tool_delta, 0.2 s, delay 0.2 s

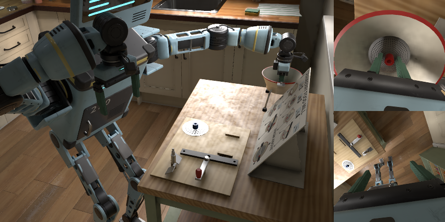R -149 464 766, 0 100 0, -67 0 -75, 110. L 509 750 1343, 0 100 0, -33 0 -95, 37. Base. Camera 853, -2 55 84, 100 4 0

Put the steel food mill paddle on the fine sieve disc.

L500500492500500500505 B500500500
